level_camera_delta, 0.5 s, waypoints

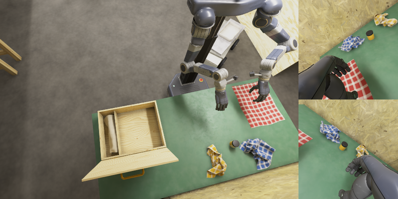R 489 1046 408, 9 100 -1, 23 -3 -97, 49, tips 15 15 125, 21 79 126, 4 80 126, -13 79 122, -28 81 109. L 734 1046 466, -8 100 -6, -23 4 97, 52, tips 15 -13 125, 21 -80 125, 4 -80 125, -13 -81 122, -27 -83 109. Base. Camera 2060, 0 92 39, 100 0 0

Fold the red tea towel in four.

R501500500t501500500i500499500m500499500r500500500l500499500 L501500500500500500499t500500500i500500501m500501500r500500500l500500500 B500635499
